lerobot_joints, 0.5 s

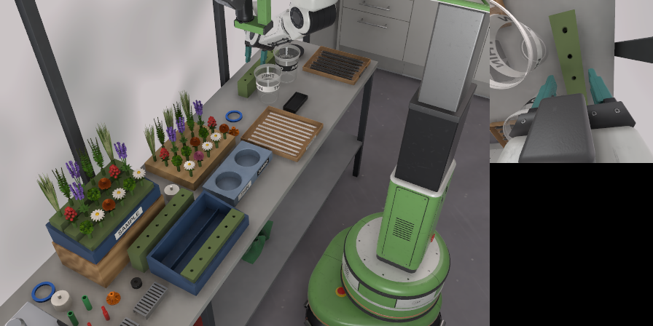R joints 26 47 33 41 -15 -94 -139, 764 -367 867, 0 24 -97, 100 2 0, 64. Torso joints 592. Base. Camera -285 1319 2192, 40 -59 -70, -85 -52 -5
{"j1.pos": 26.4, "j2.pos": 47.3, "j3.pos": 33.3, "j4.pos": 41.1, "j5.pos": -14.9, "j6.pos": -94.2, "j7.pos": -138.8, "grip.pos": 68, "t1.pos": 592.0, "forward.pos": 0.0, "left.pos": 0.0, "turn_left.pos": 0.0}

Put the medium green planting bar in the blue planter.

{"j1.pos": 27.0, "j2.pos": 47.6, "j3.pos": 32.8, "j4.pos": 38.8, "j5.pos": -14.7, "j6.pos": -92.3, "j7.pos": -138.3, "grip.pos": 68, "t1.pos": 592.0, "forward.pos": 0.0, "left.pos": 0.1, "turn_left.pos": 0.0}
